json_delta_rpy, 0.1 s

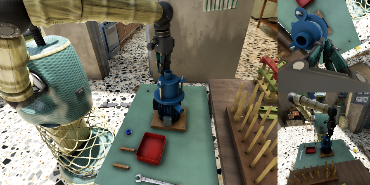R 678 124 269, 0 -1 -100, -75 66 -1, 8. Camera 891 -493 597, -42 71 -57, 89 43 -13

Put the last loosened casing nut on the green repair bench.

{"arm": {"position": {"x": -0.8, "y": 1.0, "z": 0.0}, "rotation": {"roll": -0.1, "pitch": 0.4, "yaw": 12.1}, "grip": 0.00}}
